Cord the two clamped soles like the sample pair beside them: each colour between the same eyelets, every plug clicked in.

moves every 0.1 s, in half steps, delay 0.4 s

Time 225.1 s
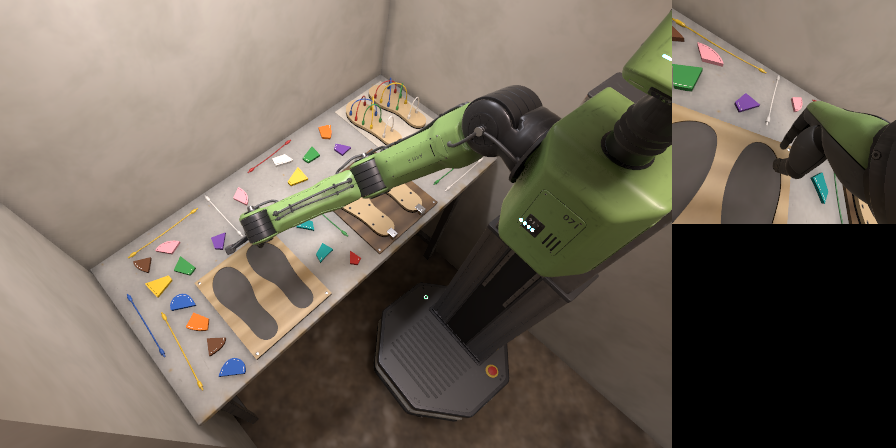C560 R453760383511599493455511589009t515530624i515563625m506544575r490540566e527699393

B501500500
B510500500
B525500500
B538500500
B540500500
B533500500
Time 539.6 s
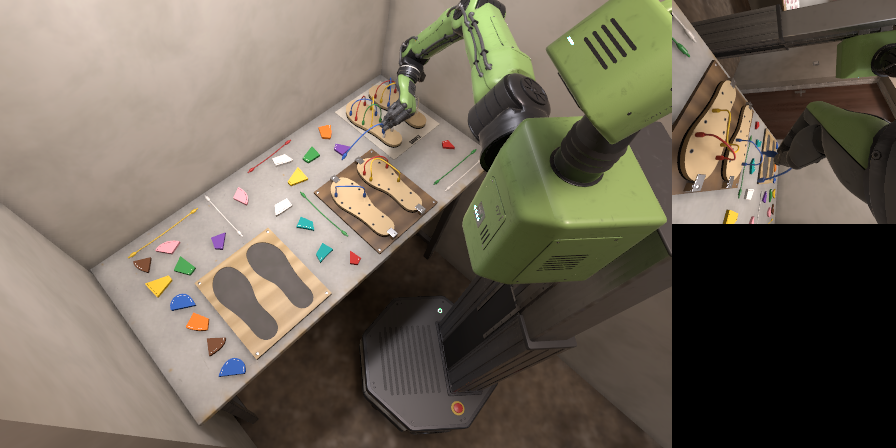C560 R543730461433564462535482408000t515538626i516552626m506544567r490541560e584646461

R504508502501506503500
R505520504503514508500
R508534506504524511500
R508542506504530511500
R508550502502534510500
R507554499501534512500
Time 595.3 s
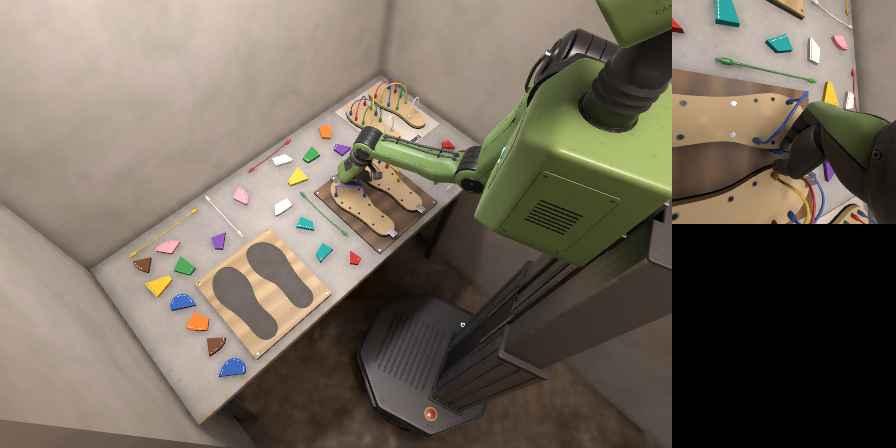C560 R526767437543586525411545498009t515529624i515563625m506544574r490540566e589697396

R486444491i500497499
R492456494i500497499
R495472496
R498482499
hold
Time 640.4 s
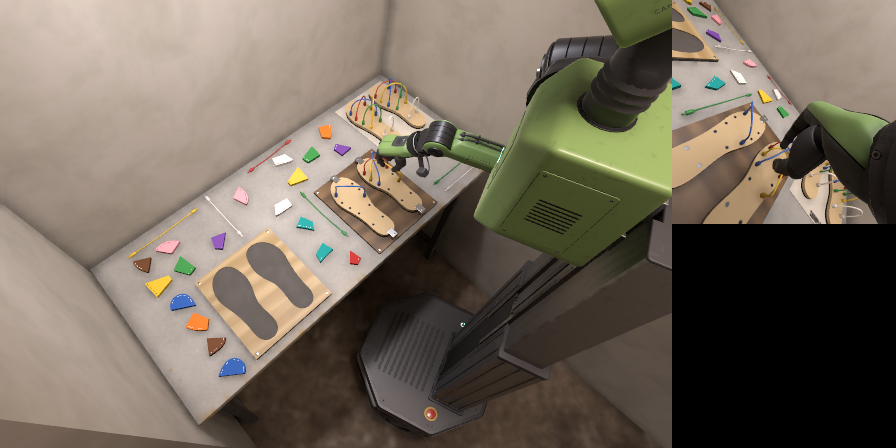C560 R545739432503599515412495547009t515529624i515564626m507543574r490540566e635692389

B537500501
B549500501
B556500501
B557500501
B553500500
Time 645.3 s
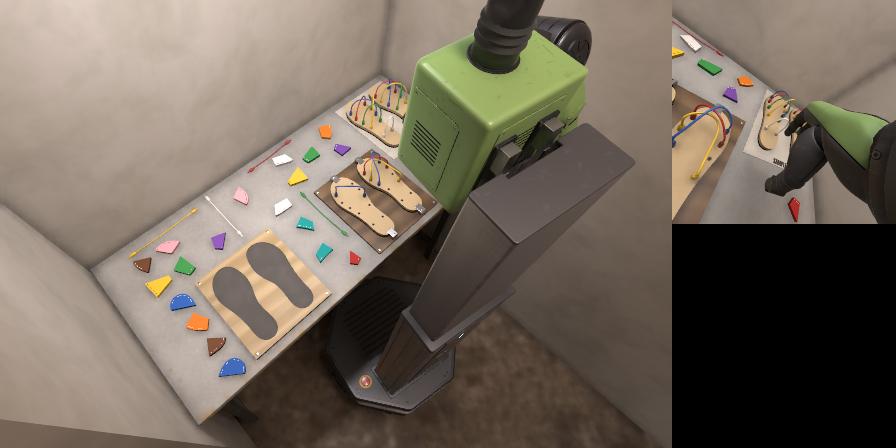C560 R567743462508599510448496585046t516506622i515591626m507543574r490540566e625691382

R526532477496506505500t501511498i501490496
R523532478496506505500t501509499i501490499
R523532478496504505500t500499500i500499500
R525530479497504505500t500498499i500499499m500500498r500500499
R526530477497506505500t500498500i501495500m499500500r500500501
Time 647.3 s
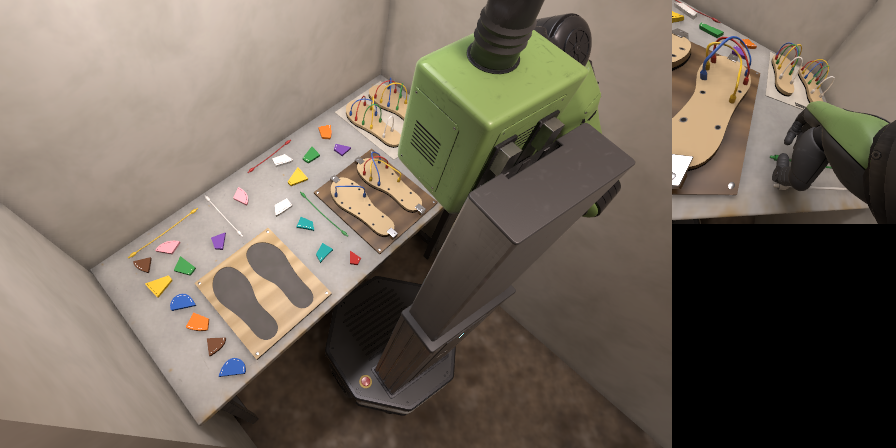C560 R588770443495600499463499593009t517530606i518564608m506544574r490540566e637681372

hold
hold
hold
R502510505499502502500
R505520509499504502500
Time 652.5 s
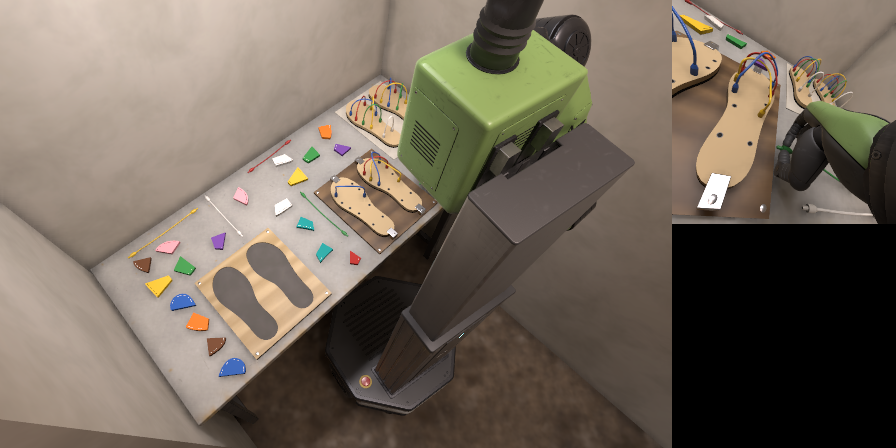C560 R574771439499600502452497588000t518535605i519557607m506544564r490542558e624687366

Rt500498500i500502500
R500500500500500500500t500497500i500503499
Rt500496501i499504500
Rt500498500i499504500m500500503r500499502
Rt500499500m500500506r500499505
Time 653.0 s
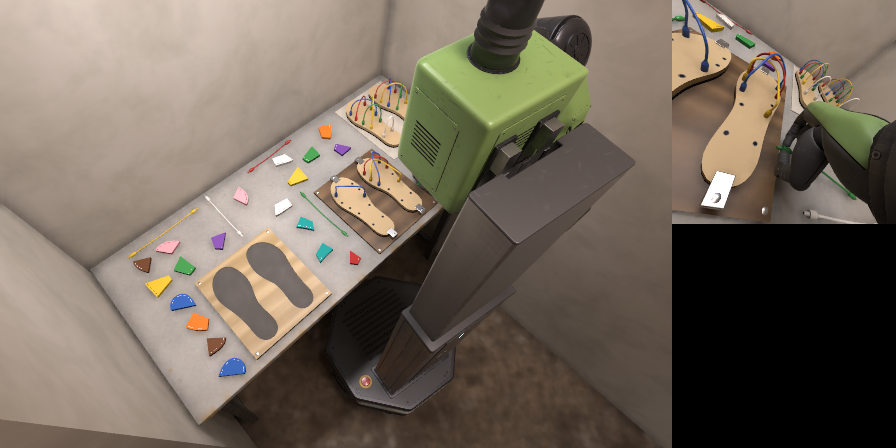C560 R573773439501600503450498586001t518534606i518557608m506544564r490542558e623687366

Ri500502500m500500506r500499506
Rm500500506r500499505
Rm500499504r500500504
Rm500500502r500500502
Rm500500502
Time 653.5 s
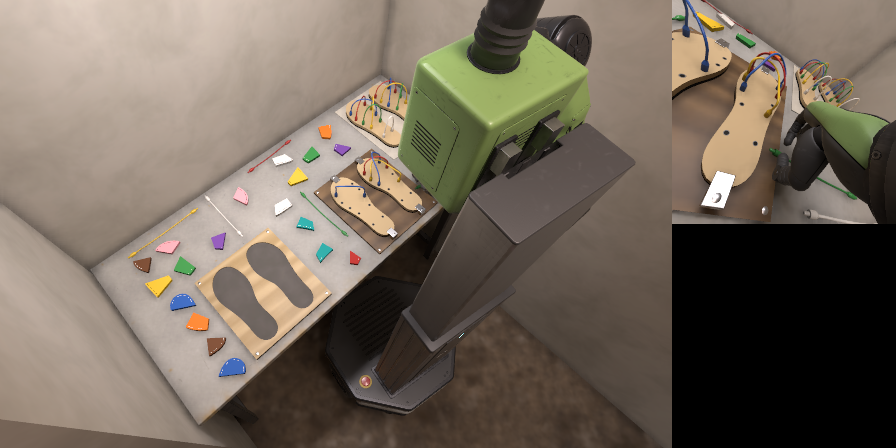C560 R573772439501600503450498586007t518531606i518562607m506544568r490541561e623687366

hold
R500496500
R500490500
R500482500
R500474500
R500474500r500500501
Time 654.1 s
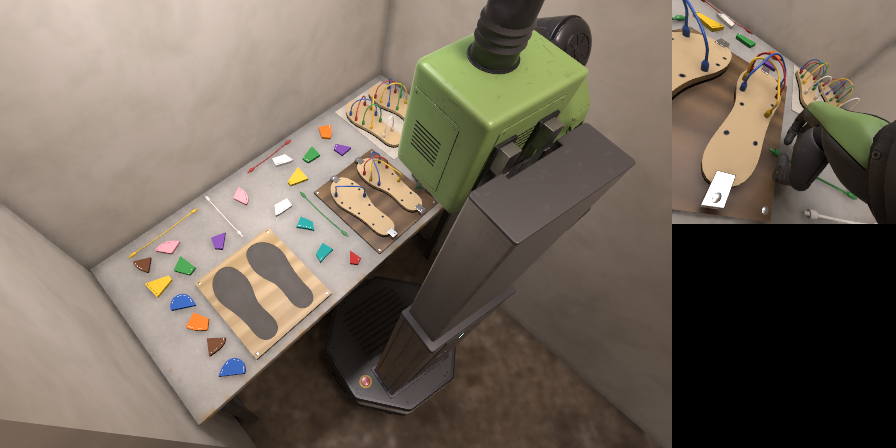C560 R573772439501600503450498586007t518531606i518563608m506543574r490540565e624687366

R500480500
R500488500
hold
hold
hold
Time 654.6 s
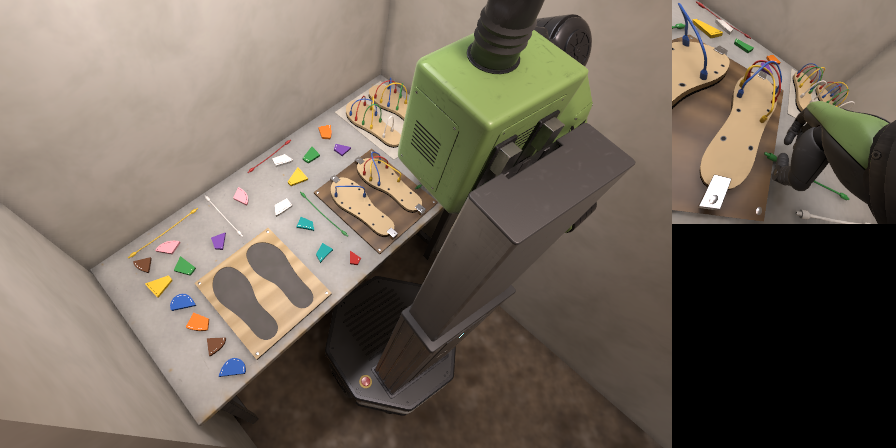C560 R573767439500600503450498586007t518531606i518563608m506543574r490540566e626686365

Rt500499502i499501503
Rt501493509i498510511
Rt501478517i497525517
Rt500466516i497534513
Rt500468509i500528506
Rt497477501i501518499
Rt497489498
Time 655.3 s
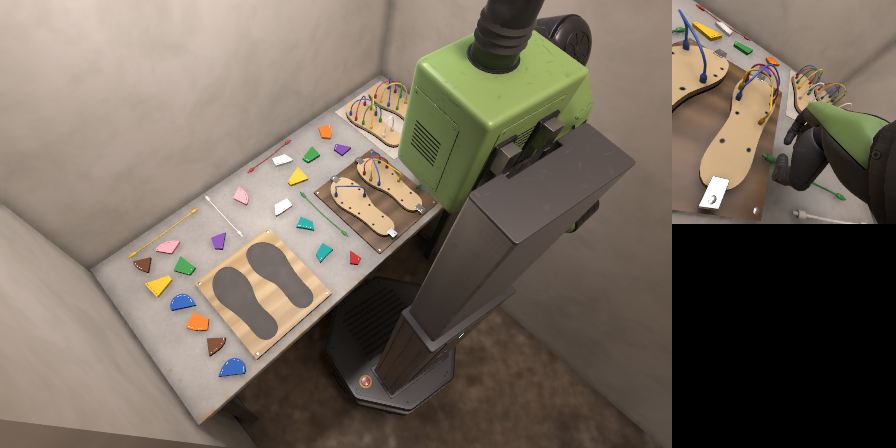C560 R573766439501600503450498586014t518527612i516569615m506543574r490540566e626686365

hold
hold
R503492493501502503500t499511501i499492501
R508484488501504507500i500489501
R511480485502504510500t500513501i500488501
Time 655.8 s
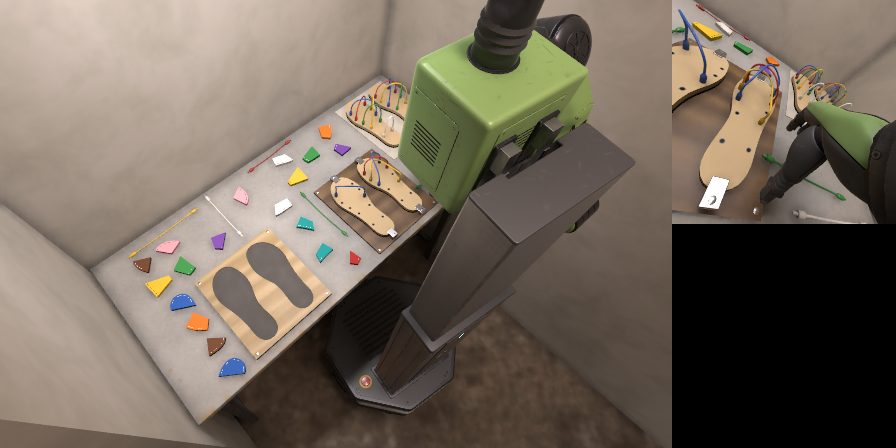C560 R573766439500600503450498586071t516488623i515605624m506543574r490540566e626686365

R510478483502504510500t500512500i500487500
R512472479501504512500t500512500i500486500
R514468475500506513500t500512500i500487500
R515466472501506516500t500512500i500487500
R513464471501504518500t500510500i500488500
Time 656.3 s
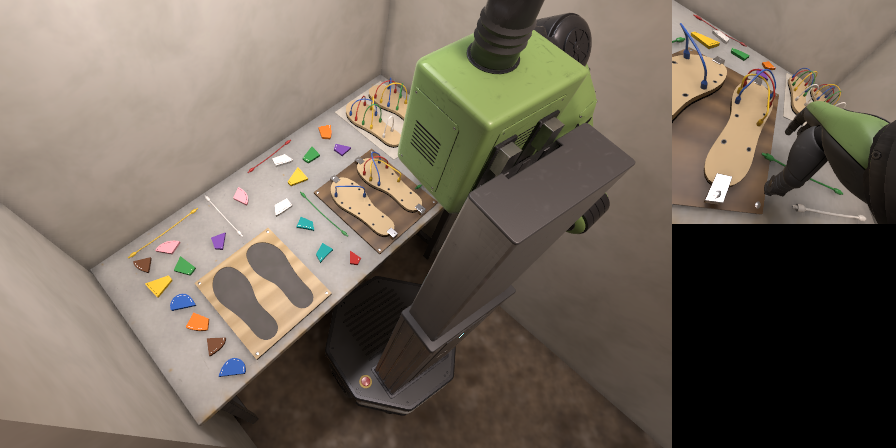C560 R575762436495600504452494588050t515503625i515591625m506544574r490540566e631682362

R512470475500504515500t500509500i500488500
R508478482499502511500t500509500i500490500
R507482485499502511500t500509500i500495500
R504482486499502511500t500500499i500499500
R502486490t501504499i501494499m500500498r500500498
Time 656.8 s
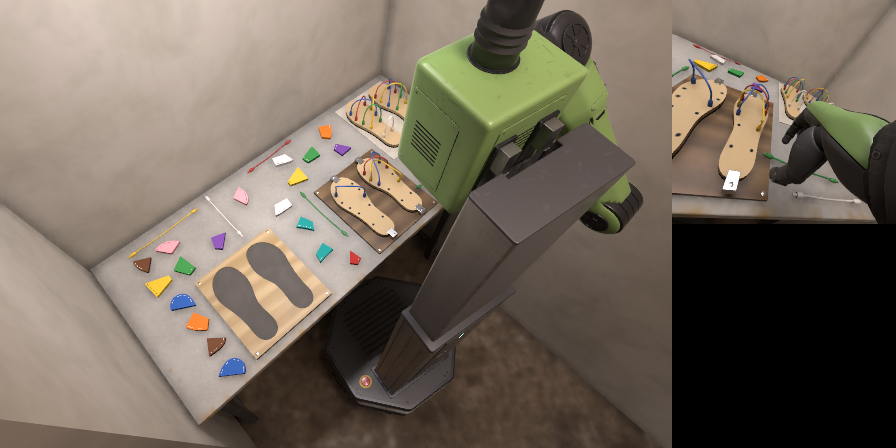C560 R578753429481598505458487590023t515520625i515571625m506543574r490540566e640673358

R503492495500500504500t500503500i500498500m499500500r500499500
R503494497500500504500t500503500i500498500r500500499
R503496497t500507499i500495499m500500498r500500498
R501498498499500502500t500501500i500499500m500500501r500500501
Rt500504499i500496499m500500499r500500499
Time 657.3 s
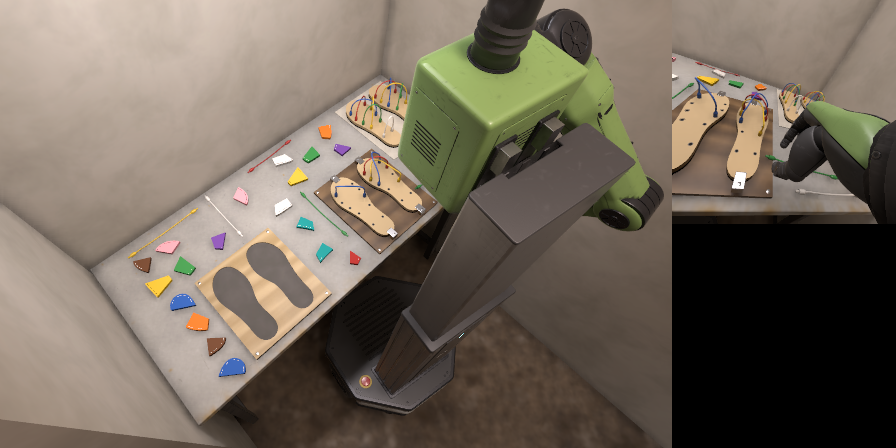C560 R579749426474596505460484590011t515527624i516562625m506543573r490540565e644668357

Rt499499501i499504501m500500502r500500502
Rt500499501
Rr500500501
Rt500499500i500501500 B500500508
B500500522
B500500539
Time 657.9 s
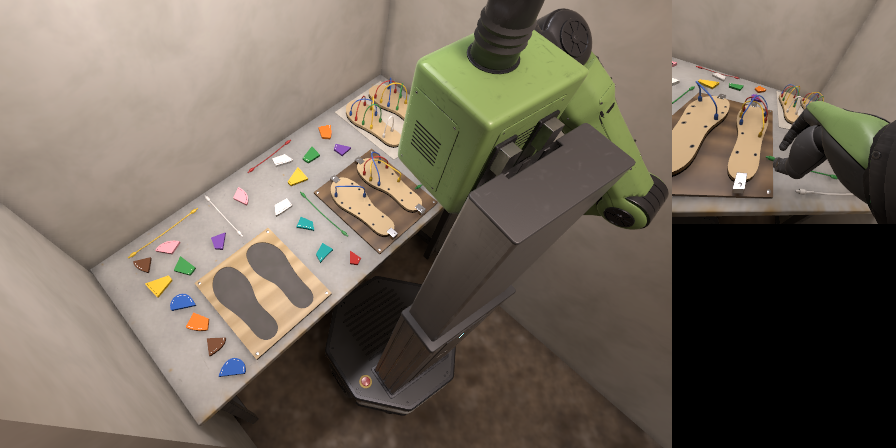C560 R579749426472596505460484590006t515531624i515562625m506543574r490540565e645667357

R497500501 B500500552
B500500562
B500500569
B500500573
B500500572
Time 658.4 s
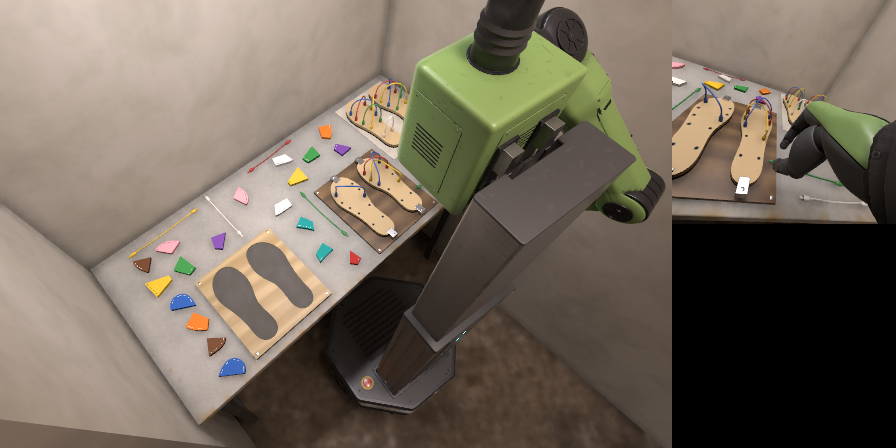C560 R574749427472596503453484587009t515530624i515563625m506543575r490540566e645667365

B500500568
B500500560
B500500550
B500500535
B500500520
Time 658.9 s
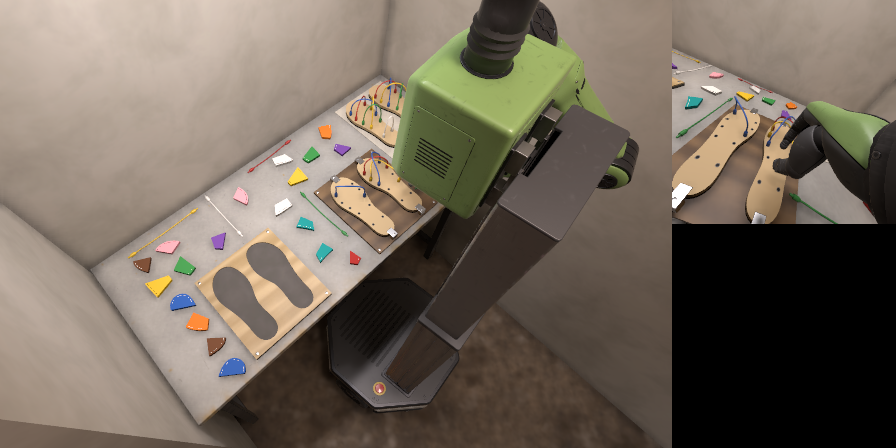C560 R555749427472596496433484572009t515530624i515563625m506543575r490540566e639667385

B497500506
B487500500
B471500498
R506498496 B456500499
B447500500
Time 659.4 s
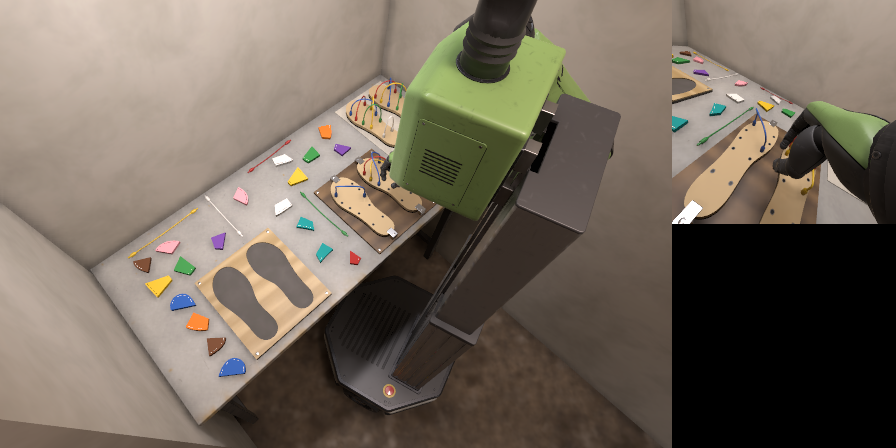C560 R545749425473596492423484562009t515530624i515563625m506543575r490540566e636667394

B443500500
B445500500
B452500500
B464500501
B478500501
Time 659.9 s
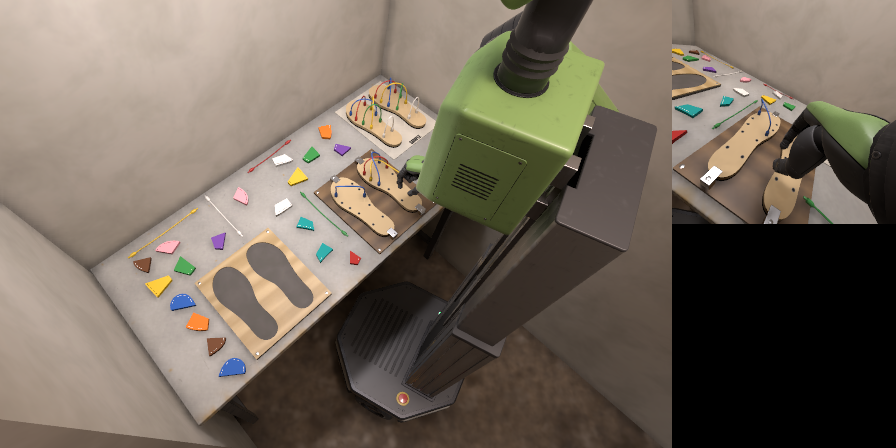C560 R563749415473596492423484562009t515530624i515563625m506543575r490540566e656667382

B493500503
B500500514
B502500531
B501500547
B500500559
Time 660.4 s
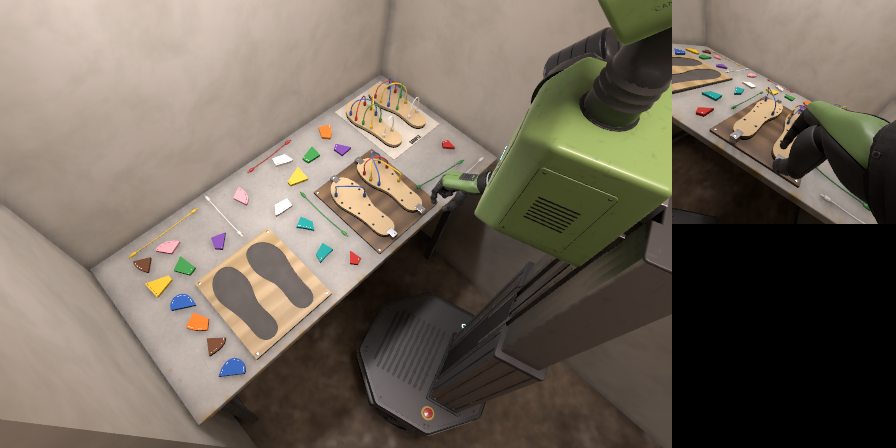C560 R581748405473596492423483562009t515530624i515563625m506543575r490540566e670667374

B499500567
B499500570
R497500501 B500500568
B500500563
R498500499 B500500552
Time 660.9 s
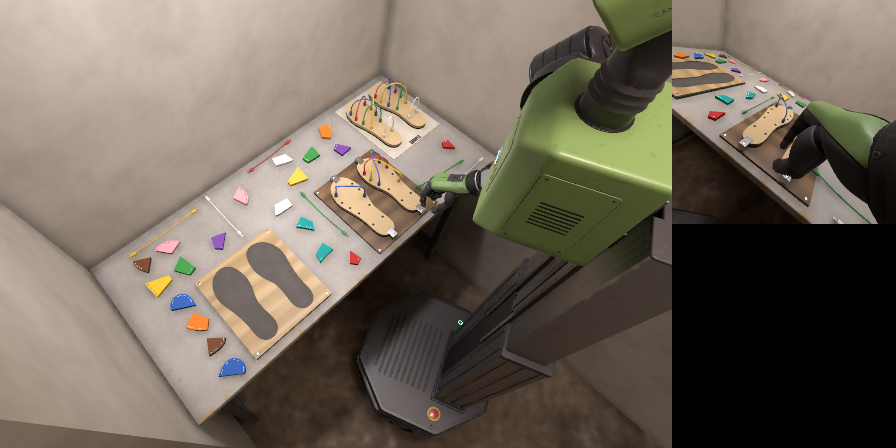C560 R569749402475596488415484550009t515530624i515563625m506543575r490540566e662667387

B500500538
B500500522
hold
R502500501
hold
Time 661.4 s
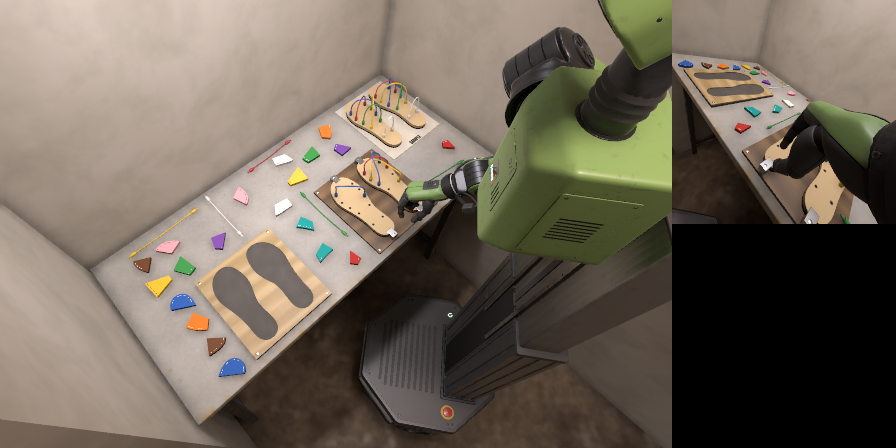C560 R555749394478596482406484529009t515530624i515563625m506543575r490540566e650667399

hold
hold
R509510509493504501500
R520520518486510502500
R535528534477514502500
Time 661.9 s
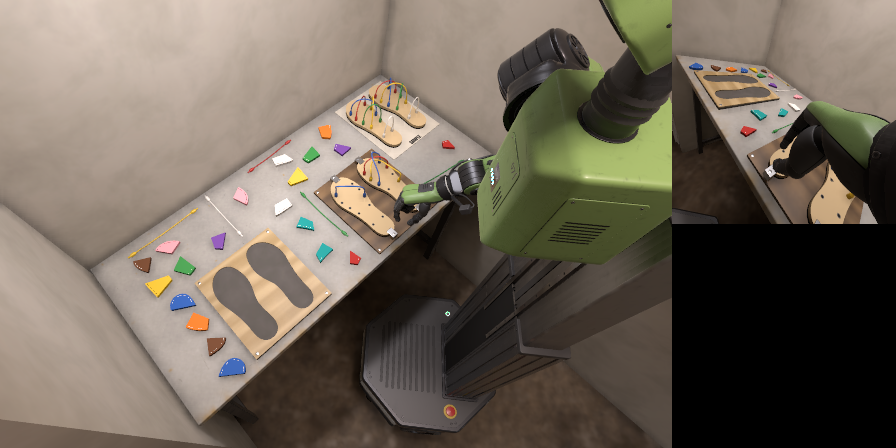C560 R554749393479596482405484527009t515530624i515563625m506543575r490540566e649667400

R546532548470516504500
R553530557468516503500
R555526563468514503500
R555522572466516502500
R554518578467518500500
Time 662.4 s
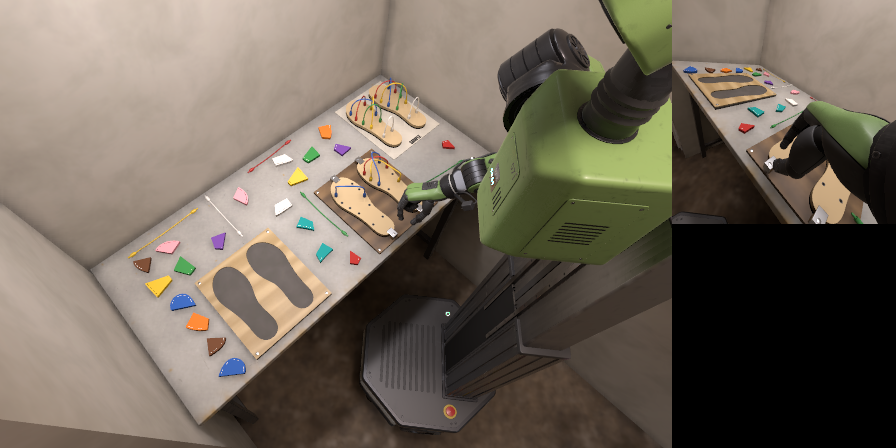C560 R559753398475593471408487536009t515530624i515563625m506543575r490540566e648664408

R548516586470518499500
R544516591471522500500
R536518594474526499500
R530522591478528499500
R521530578482530501500
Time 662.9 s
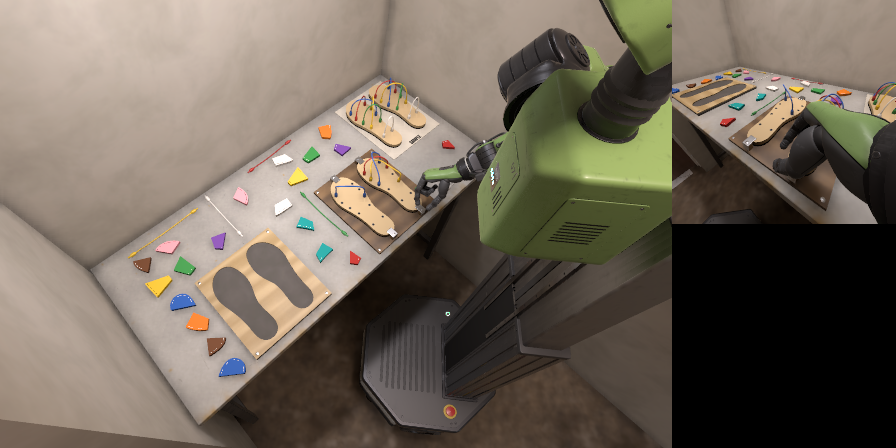C560 R573758416468580449414499551009t515530624i515563625m506543575r490540566e644659422

R513536561487532500500
R506532540491526500500
R501526522496518500500
R499518511498510499500
R500510504
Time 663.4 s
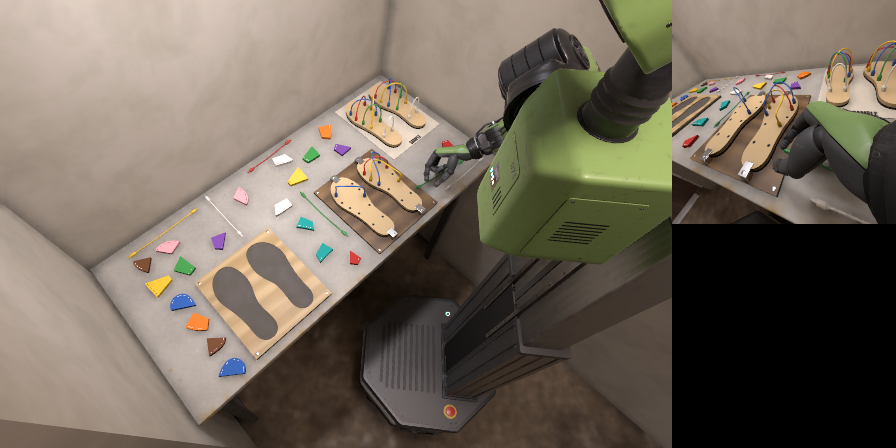C560 R581764439454567442429511569009t515530624i515563625m506543575r490540566e636666425

R501506503501502498500
hold
hold
hold
hold
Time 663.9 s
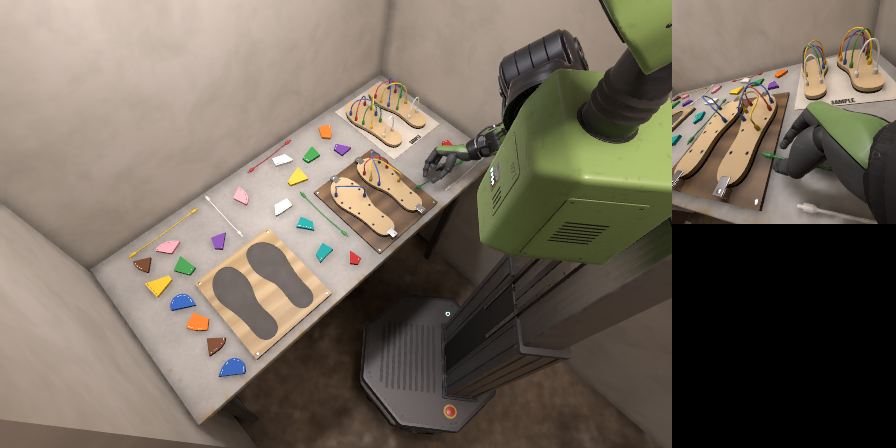C560 R581768444448566446438514577009t515530624i515563625m506543575r490540566e633671423

hold
R499498497
hold
R498500499
hold
R500500500
R500500500t500501500i500499500
R495508497502502501500t500505499i500495499m500500498r500500499
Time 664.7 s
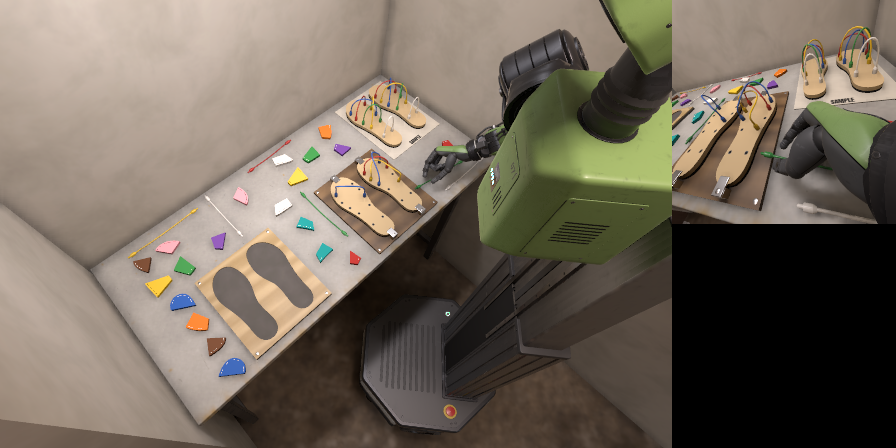C560 R581769444448566446438514577009t515530624i515563625m506543575r490540566e633671423

R488516497502504501500t500501500i499500500m500500499r500500499
R485520495503506499500t500504499i500496499m500500499
R485522493504504500500t500499500i500502500m500500501r500500501
R488518492r500500501
R492510494502502501500t500498501
R496506498
hold
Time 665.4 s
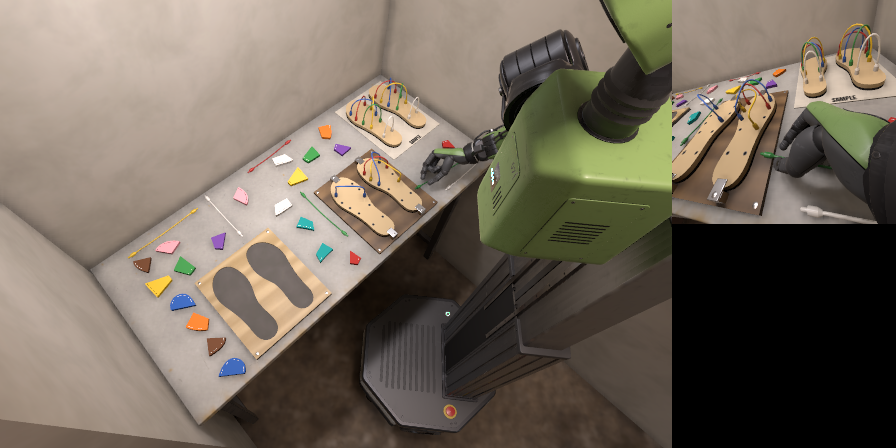C560 R579772443446567448440513579004t515533624i516560625m506543573r490540565e630674420

hold
Rt500505500i500498501
Rt500506500i500497501
Rt500506500i500496501
Rt500506500i501494500
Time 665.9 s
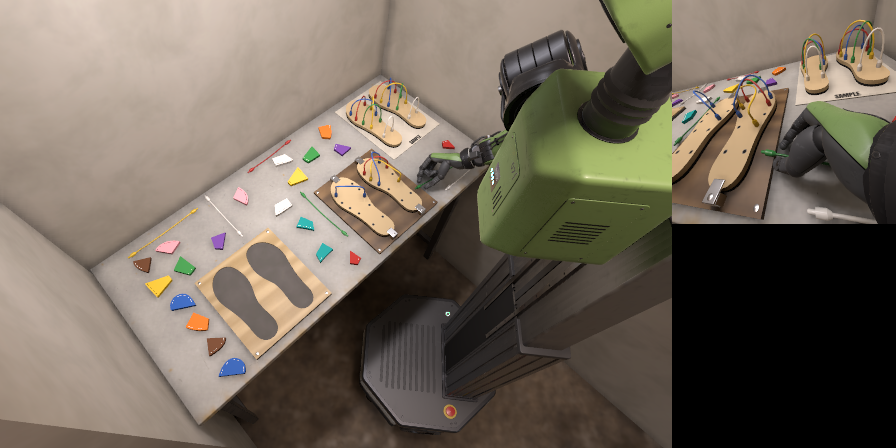C560 R577774442445567450441511580007t515531625i516562625m506544574r490540566e629676419

Rt500505500i501493500
Rt500505499i501493499
Rt500506500i501493499
Rt500507500i501492498
hold
